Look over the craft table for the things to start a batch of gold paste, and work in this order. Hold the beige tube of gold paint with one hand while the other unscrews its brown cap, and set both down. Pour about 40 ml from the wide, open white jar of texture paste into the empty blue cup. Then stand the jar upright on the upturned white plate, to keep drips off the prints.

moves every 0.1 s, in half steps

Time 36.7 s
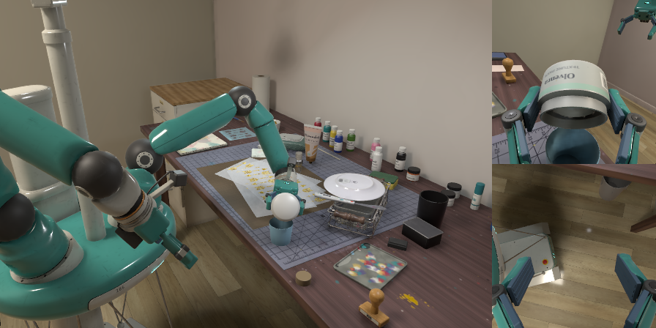C524 R465613402537586535568500427095e379536399 L525636481490493401401487511074e495578543

L490496500497500479500
L486496502496500471500
L483496504497500467500
L486498502496502473500
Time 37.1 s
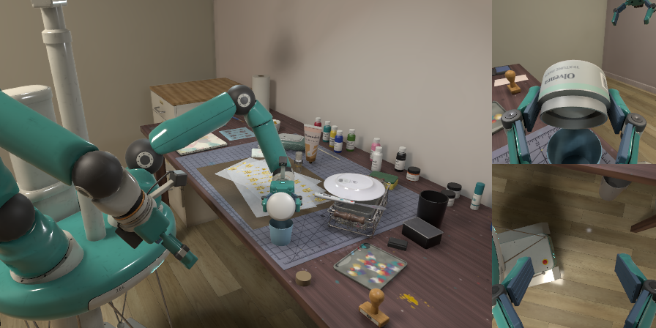C524 R465613402537586535568500427095e379536399 L522636481488493401401509511074e495577543

L492498501496502483500
L500498500500500498500
L506496501502500512500
L510496500502500525500
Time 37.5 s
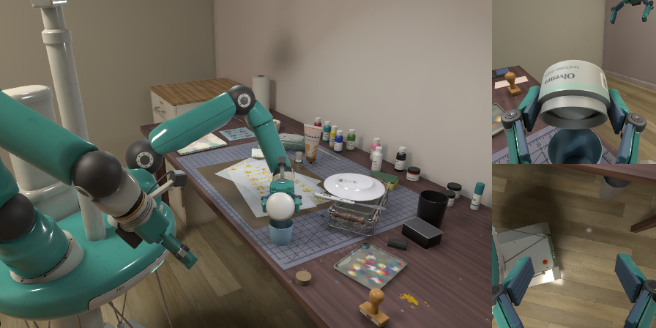C524 R465613402537586535568500427095e379536399 L523636481488493401401507512074e495577543

L514496498503500533500
L514498498503500531500
L510498500503500523500
hold
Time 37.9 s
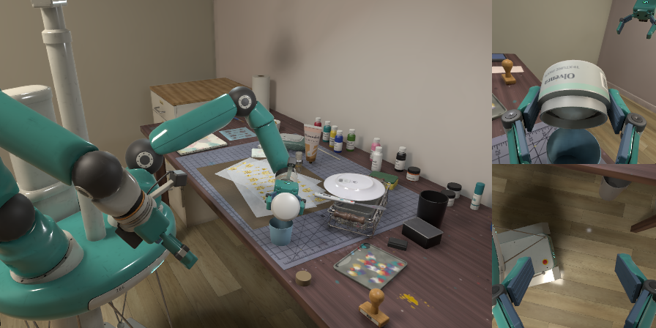C524 R465613402537586535568500427095e379536399 L526636481489493401402487512074e495578543

L496496499499498496500
L490496500497498481500
L486496502496500471500
L483496504497502467500
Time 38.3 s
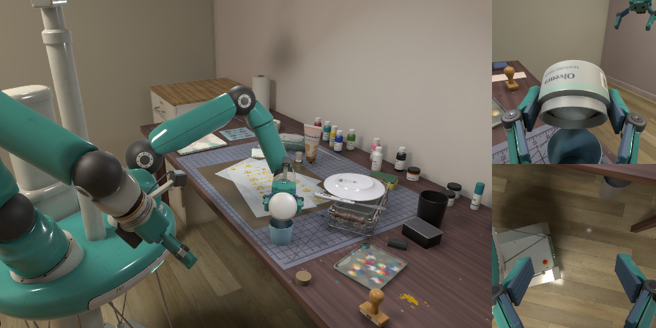C524 R465613402537586535568500427095e379536399 L523636481489492401401502511074e495578543

L486498502496500471500
L492498501499500482500
L498498502501500496500
L504496501502500510500
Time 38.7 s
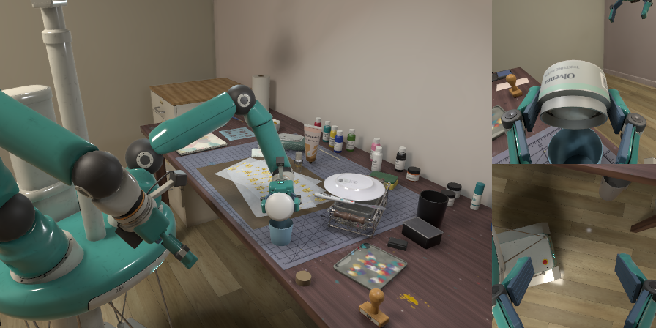C524 R465613402537586535568500427095e379536399 L522636481488493401401511511074e494577543

L510496500503500523500
L514496498501500531500
L514496498503500533500
L510498500502500525500
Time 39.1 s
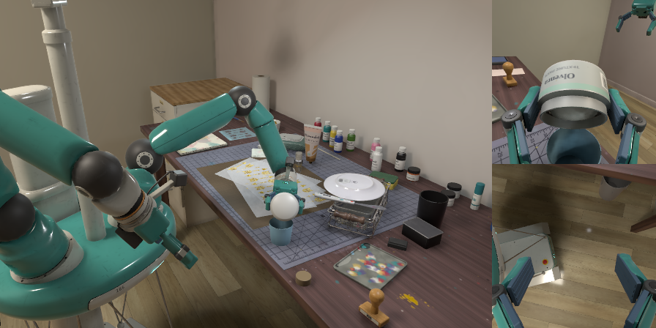C524 R465613402537586535568500427095e379536399 L525636481489493401401490511074e495578543

L504498501502500512500
L496498499498500498500
L490496500496500483500
L486496502496500471500
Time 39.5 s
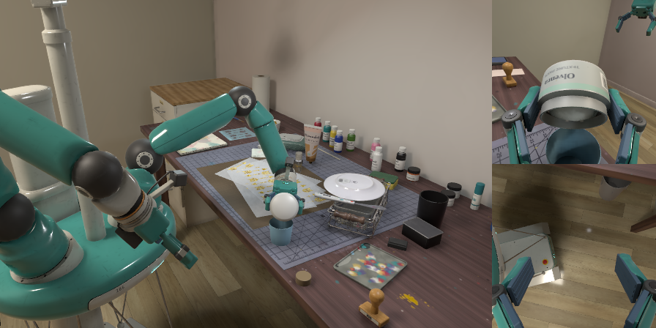C524 R465613402537586535568500427095e379536399 L524636481489492401401495512074e495578543

L485496504497500467500
L486498502496500471500
L490498500497500479500
L496496501499500494500
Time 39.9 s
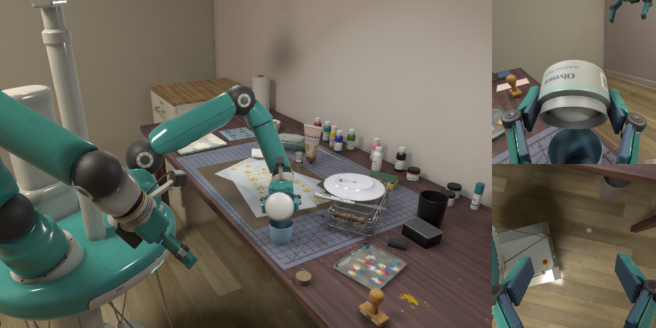C524 R465613402537586535568500427095e379536399 L522636481488493401402513511074e495577543

L504496501501500508500
L510496500503500523500
L514496498503500531500
L512498498503500533500
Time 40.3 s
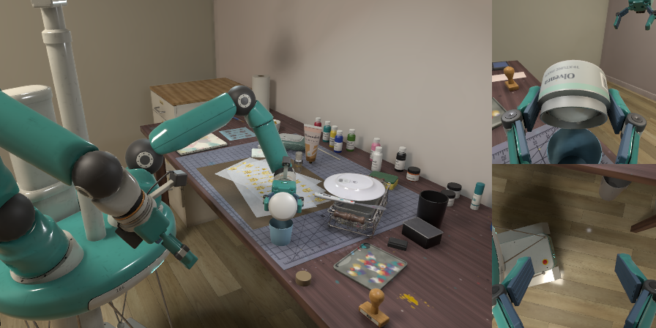C524 R465613402537586535568500427095e379536399 L524636481489493401401496511074e495577543

L510498500504500527500
hold
L500496500500500500500
L492496501496500485500
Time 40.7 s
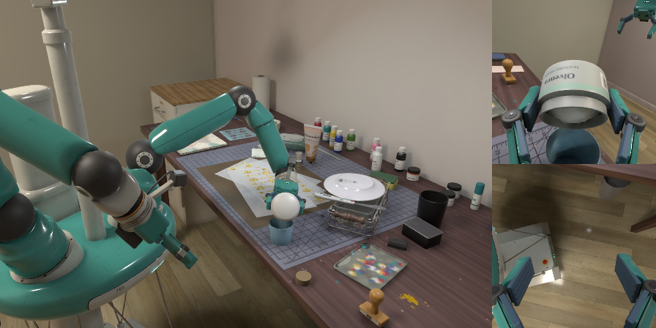C524 R465613402537586535568500427095e379536399 L525636481489493401401489511074e495578543

L488496502496500475500
L490498502497500481500
L496498501499500492500
L498498500
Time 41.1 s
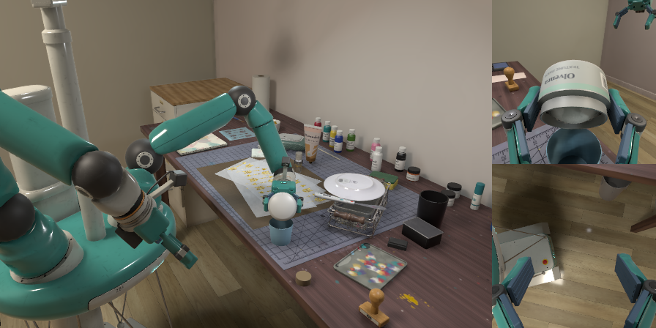C524 R465613402537586535568500427095e379536399 L524636481489493401401500511074e495578543

hold
hold
hold
hold
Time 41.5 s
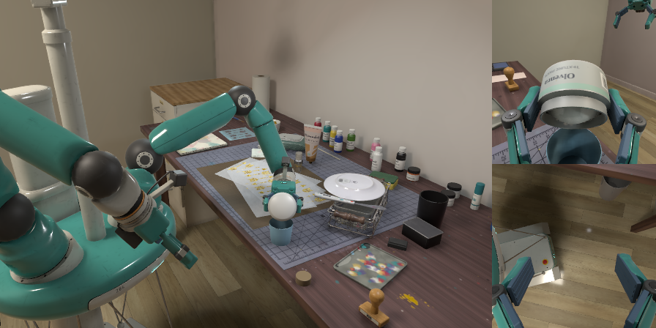C524 R465613402537586535568500427095e379536399 L524636481489493401401500511074e495578543

hold
hold
hold
hold
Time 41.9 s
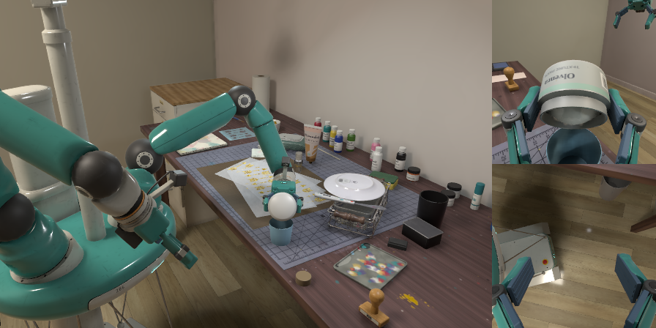C524 R465613402537586535568500427095e379536399 L524636481489493401401500511074e495578543

L500490502496500501500
L499484504490500502500
L501476508480500501500
L500468510471500502500
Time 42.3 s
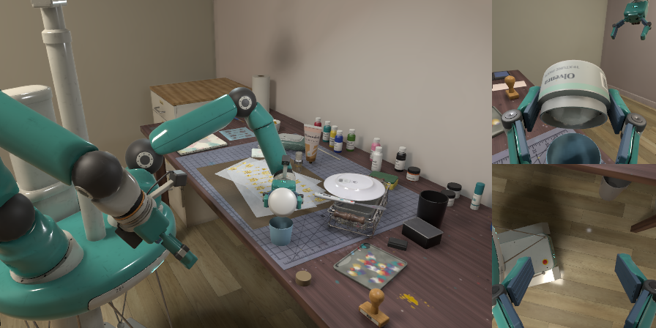C524 R465613402537586535568500427095e379536399 L524633482489482402401500511074e495579543

L500464512469500503500
L500464512471500504500
L501472508477500503500
L501482504483500504500
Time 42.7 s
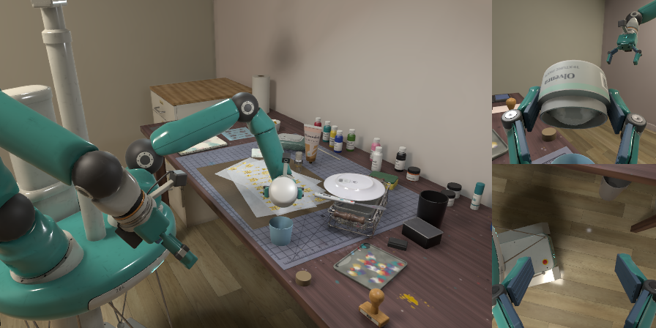C524 R465613402537586535568500427095e379536399 L524627484489465407401500512074e497583543

L504490501492500515500
L510494500500500524500
L508496501503500521500
hold
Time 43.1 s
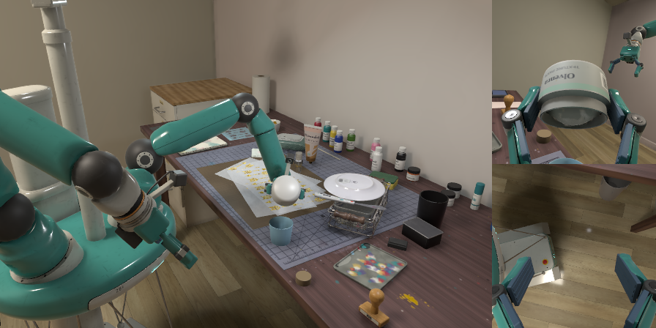C524 R465613402537586535568500427095e379536399 L526626484494463407402487512074e497583543

L496498501499500492500
L490496500497500477500
L486496500497500469500
L484498502495500467500
